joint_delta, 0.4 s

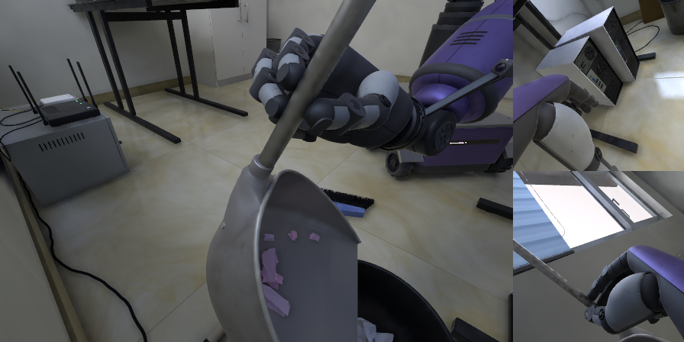R joints 89 -8 119 61 -77 58 62, 964 -872 587, 83 -55 7, -51 -72 48, 11, tips 30 65 218, 41 103 219, 11 101 217, -18 75 98, -39 73 89. L joints 12 -1 -59 128 142 99 -138, 451 -39 386, 0 0 -100, -100 0 0, 168, tips 26 18 216, 37 -182 218, 7 -183 219, -22 -184 213, -49 -181 180. Torso joints 121. Camera 1179 -926 656, -83 3 -55, 5 100 -2

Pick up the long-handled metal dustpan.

R509515555471416610440489t504535487i497486494m499485492r500500500l501500500
